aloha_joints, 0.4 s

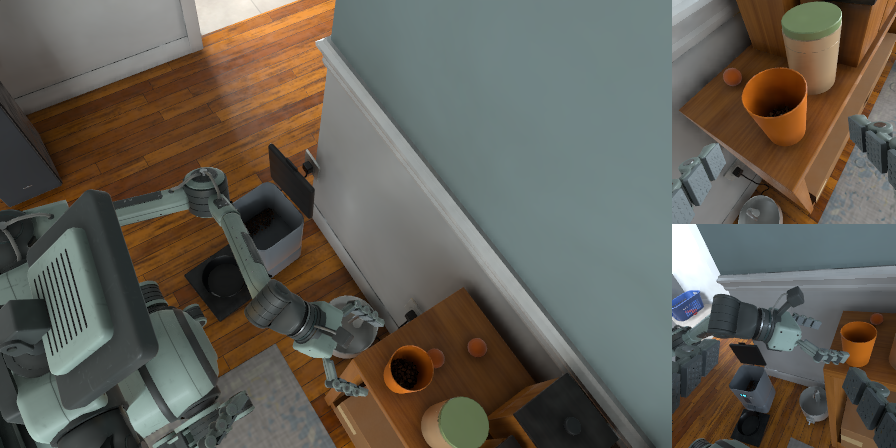R joints 18 68 67 136 -62 98 49, 314 -301 1001, 80 48 -37, 32 -85 -41, 116. L joints 81 -5 -65 97 -136 79 45, 524 -286 835, 53 -60 -60, -75 -67 0, 116. Torso joints 123. Camera 296 -342 1757, 31 31 -90, 84 -54 10
[1.409, -0.088, -1.142, 1.701, -2.369, 1.378, 0.788, 1.00, 0.316, 1.189, 1.174, 2.375, -1.085, 1.712, 0.849, 1.00, 0.123]

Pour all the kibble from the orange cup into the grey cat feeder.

[1.390, -0.115, -1.169, 1.626, -2.394, 1.320, 0.764, 1.00, 0.315, 1.189, 1.173, 2.375, -1.086, 1.711, 0.849, 1.00, 0.123]
